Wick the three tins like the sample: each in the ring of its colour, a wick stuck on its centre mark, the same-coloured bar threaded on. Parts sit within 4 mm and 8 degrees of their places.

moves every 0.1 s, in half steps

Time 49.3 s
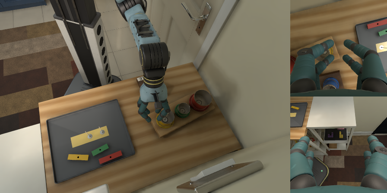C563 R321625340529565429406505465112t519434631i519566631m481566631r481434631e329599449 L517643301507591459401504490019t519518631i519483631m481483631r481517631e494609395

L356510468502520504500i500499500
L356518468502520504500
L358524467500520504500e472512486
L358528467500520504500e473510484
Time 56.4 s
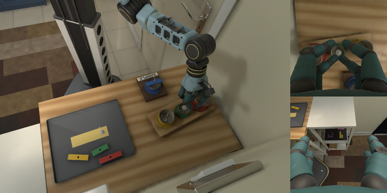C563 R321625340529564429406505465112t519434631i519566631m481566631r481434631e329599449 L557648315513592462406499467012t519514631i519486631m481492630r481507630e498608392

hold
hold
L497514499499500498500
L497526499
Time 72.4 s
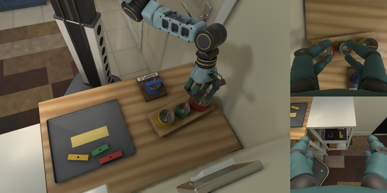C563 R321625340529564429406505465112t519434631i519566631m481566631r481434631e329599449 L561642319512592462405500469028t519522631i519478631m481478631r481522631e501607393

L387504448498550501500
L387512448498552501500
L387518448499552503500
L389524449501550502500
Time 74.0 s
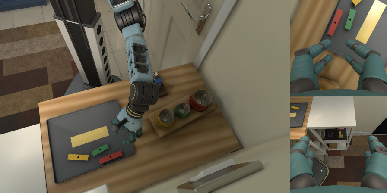C563 R321625340529564429406505465112t519434631i519566631m481566631r481434631e329599449 L492662288471591471430500572028t519522631i519478631m481478631r481522631e495611379

L400550453500548500500
L408550456500542500500
L419548462498532501500
L437540471498520501500
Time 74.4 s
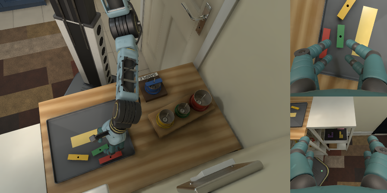C563 R321625340529565429406505465112t519434631i519566631m481566631r481434631e329599449 L478670281465591479448500585028t519522631i519478631m481478631r481522631e491610368

L454532481
L473522488500504500500
L487512495500502500500
L494506496
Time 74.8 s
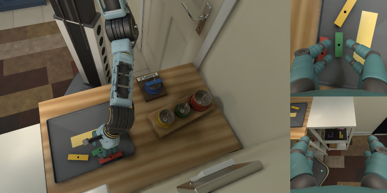C563 R321625340529564429406505465112t519434631i519566631m481566631r481434631e329599449 L474673279464591480451500587028t519522631i519478631m481478631r481522631e489610365

hold
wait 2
L497512499
L498522501
L498530501
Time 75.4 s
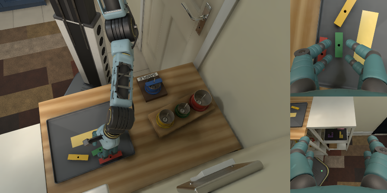C563 R321625340529564429406505465112t519434631i519566631m481566631r481434631e329599449 L474674279464591480451500587028t519522631i519478631m481478631r481522631e488610365

L497530499
L497526499
L497520497
L497514499
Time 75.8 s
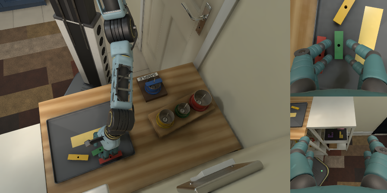C563 R321625340529564429406505465112t519434631i519566631m481566631r481434631e329599449 L474679280464591480451500587028t519522631i519478631m481478631r481522631e488610364

hold
hold
hold
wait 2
Lm500511500r500488500
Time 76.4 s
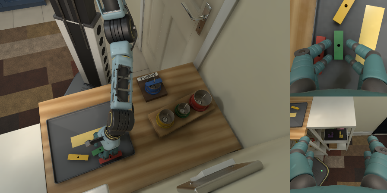C563 R321625340529564429406505465112t519434631i519566631m481566631r481434631e329599449 L474679280464591479451500587028t519522631i519478631m481478631r481522631e487610364

hold
Lm500512499r500488499
Lm500513498r500486497
Lm500514497r500485496
Lm500514496r500485495
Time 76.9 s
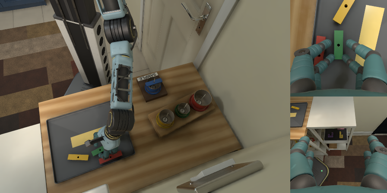C563 R321625340529564429406505465112t519434631i519566631m481566631r481434631e329599449 L474679280464591479451500587028t519522631i519478631m481484633r481515633e488610364

hold
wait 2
L499486498
L505468502
L525442511
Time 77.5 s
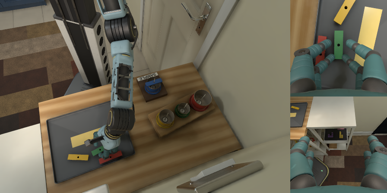C563 R321625340529564429406505465112t519434631i519566631m481566631r481434631e329599449 L474676280464591479451500587028t519522631i519478631m481484633r481515633e488610364

L550426524501502502500
L575420536
L596422547499502503500
L609428552
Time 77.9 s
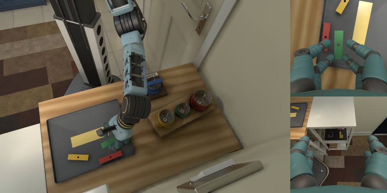C563 R321625340529564429406505465112t519434631i519566631m481566631r481434631e329599449 L487663286463591479451500587028t519522631i519478631m481484633r481515633e495609371

L617434555499502503500
L619442556
L622448557501502502500
L625452558501502502500
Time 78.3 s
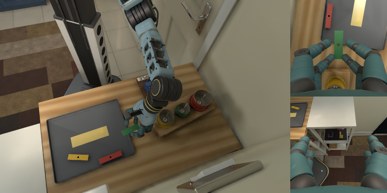C563 R321625340529564429406505465112t519434631i519566631m481566631r481434631e329599449 L506654295462590479452500588028t519522631i519478631m481484633r481515633e504606379

L627456559499502503500
L628460561
L629464563
L629470563501502502500
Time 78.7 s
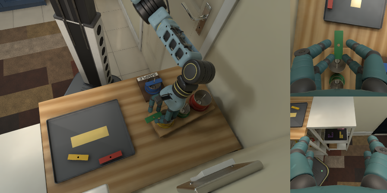C563 R321625340529564429406505465112t519434631i519566631m481566631r481434631e329599449 L527647305460589478453500588028t519522631i519478631m481484633r481515633e512601384

L629474563
L628484561499502503500
L625492560
L612508555
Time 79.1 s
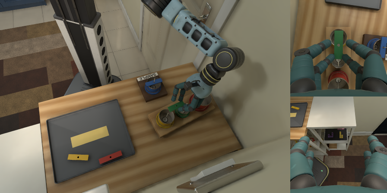C563 R321625340529564429406505465112t519434631i519566631m481566631r481434631e329599449 L548645315458588478453500589028t519522631i519478631m481484633r481515633e519595385

L594520548
L563532533
L538534520
L516528511
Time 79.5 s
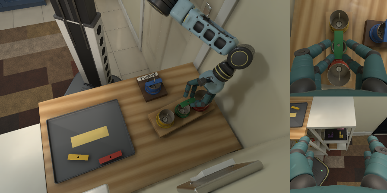C563 R321625340529564429406505465112t519434631i519566631m481566631r481434631e329599449 L559649320458588478454500589028t519522631i519478631m481484633r481515633e522590382

hold
hold
hold
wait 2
L494510501501498497500
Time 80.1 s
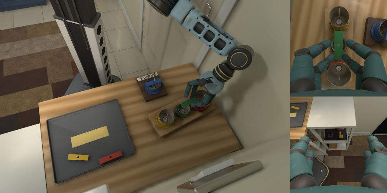C563 R321625340529564429406505465112t519434631i519566631m481566631r481434631e329599449 L560651321459588478453500588028t519522631i519478631m481484633r481515633e523590381

L494522501502498495500
L495538502502498495500
L494546501
L494548501
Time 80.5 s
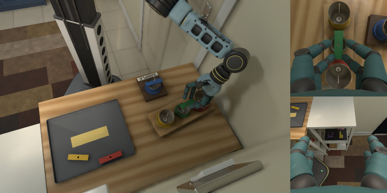C563 R321625340529564429406505465112t519434631i519566631m481566631r481434631e329599449 L560656321461589478453500588028t519522631i519478631m481484633r481515633e522591381

L494546501
L494540501
L494534501
L494526501
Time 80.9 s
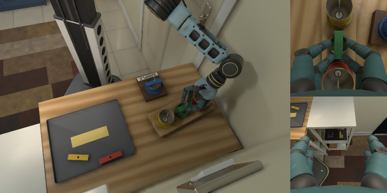C563 R321625340529564429406505465112t519434631i519566631m481566631r481434631e329599449 L560663321461589478452500588028t519522631i519478631m481484633r481515633e521592378

L494518501
L494510501
hold
L496502500
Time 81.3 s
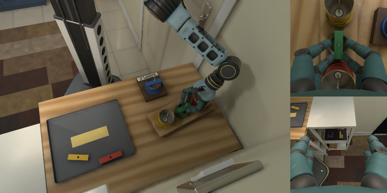C563 R321625340529564429406505465112t519434631i519566631m481566631r481434631e329599449 L559665321461590478452501588028t519522631i519478631m481484633r481515633e521592377

hold
hold
hold
L494498501m500507498r500493498
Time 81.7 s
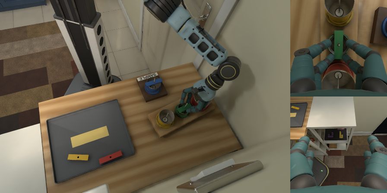C563 R321625340529564429406505465112t519434631i519566631m481566631r481434631e329599449 L560665321461590478452501588028t519522631i519478631m481484633r481515633e521592376

L494496501m500500501r500499500
Lt500502500i500498500m500498500r500502500
L494492501t500505500i500495500m500496499r500504499
L493480499t500504500i500496500m500496499r500505499
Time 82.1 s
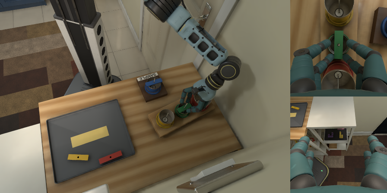C563 R321625340529564429406505465112t519434631i519566631m481566631r481434631e329599449 L560665321461590478452501588032t519524631i519476631m481481633r481517633e521592377

L492464497t500501500i500501500m500495499r500506499
L481442491500502500500t500499500i500502500m500493499r500507499
L465424485500506500500t500498500m500496499r500505499
L436424469500510500500r500502499
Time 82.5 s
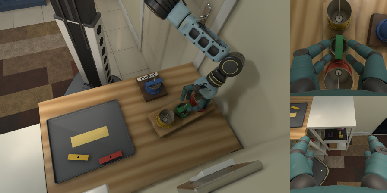C563 R321625340529564429406505465112t519434631i519566631m481566631r481434631e329599449 L558657320461590479453501588032t519525631i519476631m481475632r481524632e521592381

L409436458502514499500m500501499
L388458445502518499500
L374478438500520500500
L368494434501520502500
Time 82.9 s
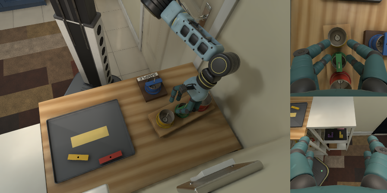C563 R321625340529564429406505465112t519434631i519566631m481566631r481434631e329599449 L542649313461590483461501592031t519524631i519476631m481476631r481524631e518595384

L365506433499520503500
L365516433501520502500
L366522435498520501500
L366528435500520500500
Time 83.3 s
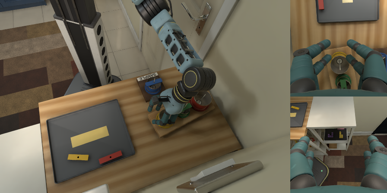C563 R321625340529565429406505465112t519434631i519566631m481566631r481434631e329599449 L521650303459590488471500596031t519524631i519476631m481476631r481524631e513599379

L366532435500518500500
L368536434501518502500
L368540434499518503500
L369542434498520501500
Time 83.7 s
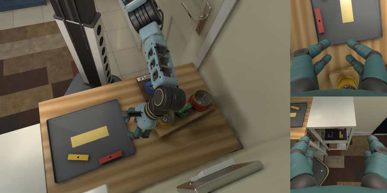C563 R321625340529565429406505465112t519434631i519566631m481566631r481434631e329599449 L501655293458590492481500598031t519524631i519476631m481476631r481524631e507603371

L368544436498520501500
L368546436500520500500
L371548437500520500500
L373548436499518498500
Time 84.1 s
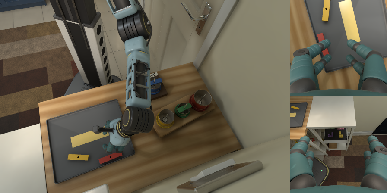C563 R321625340529565429406505465112t519434631i519566631m481566631r481434631e329599449 L480663283457590497492499600031t519524631i519476631m481476631r481524631e498605359

L378548438499518498500
L390544444497514499500
L404540453497512499500
L427532465
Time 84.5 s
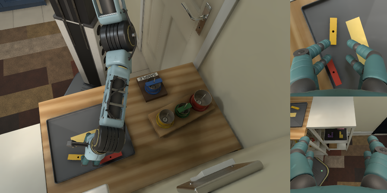C563 R321625340529565429406505465112t519434631i519566631m481566631r481434631e329599449 L462670274457590501501500600031t519524631i519476631m481476631r481524631e487603347

L447524474500504500500
L468514483500502500500
L483508490
hold
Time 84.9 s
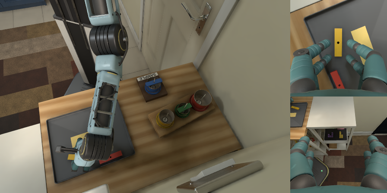C563 R321625340529564429406505465112t519434631i519566631m481566631r481434631e329599449 L456672271457590502503500600031t519524631i519476631m481476631r481524631e482601342

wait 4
L499504498
hold
hold
L499516498t500497499i500503499m500504499r500496499
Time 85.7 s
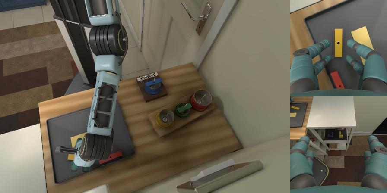C563 R321625340529564429406505465112t519434631i519566631m481566631r481434631e329599449 L455673271457590501503500600031t519524631i519476631m481476631r481524631e481601342

L499526498t500491498i500512497m500513497r500488497
L499534498t500496499i500505499m500506499r500494499
L499534498499500498500t500502501i500498501m500498501r500502501
L499530498
